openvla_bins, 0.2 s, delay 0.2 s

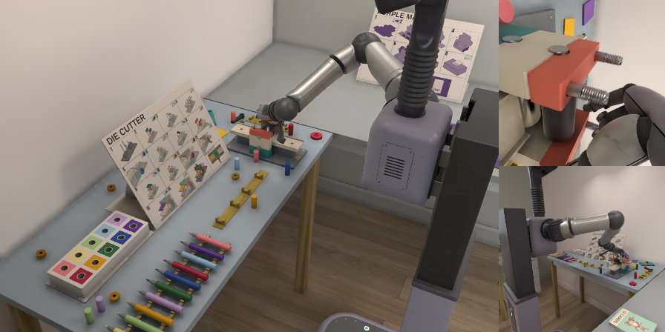R 72 -148 1745, 31 18 93, -89 -28 35, 57, tips 12 -8 104, 13 86 105, 5 37 58, -8 34 52. Base. Camera 1007, 0 -81 -59

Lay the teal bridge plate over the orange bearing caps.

128 125 126 128 128 128 184 128 128 128 128 128 128 128 128 128 128 128 128 128 128 128
